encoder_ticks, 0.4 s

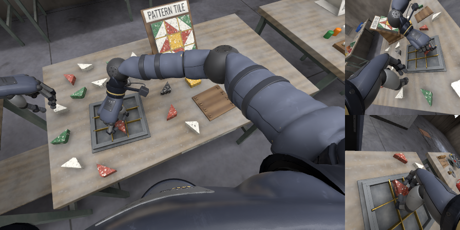R joints 72 2 -96 68 113 -67 -80, 420 118 43, 0 0 -100, -74 67 0, 18, tips 17 24 107, 17 68 108, 6 45 64, -10 43 57, -22 42 52. L joints 72 79 -76 112 106 -56 -34, 460 301 189, 0 0 -100, -50 86 0, 12, tips 16 -34 124, 24 -60 126, 7 -60 125, -10 -40 66, -21 -39 60. Torso joints 777. Base. Camera 114 -15 610, 47 -12 -88, -24 -97 0
2862,2068,956,2824,3328,1281,1133,18,17,24,107,17,68,108,6,45,64,-10,43,57,-22,42,52,2863,2951,1188,3319,3250,1412,1657,12,16,-34,124,24,-60,126,7,-60,125,-10,-40,66,-21,-39,60,777,0,0,2048

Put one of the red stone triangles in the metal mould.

2860,2057,954,2806,3331,1269,1127,2,18,36,103,19,57,103,6,45,64,-10,43,56,-22,42,52,2863,2951,1188,3319,3250,1413,1656,12,15,-33,124,24,-60,126,6,-61,126,-10,-40,66,-21,-39,60,777,0,0,2048
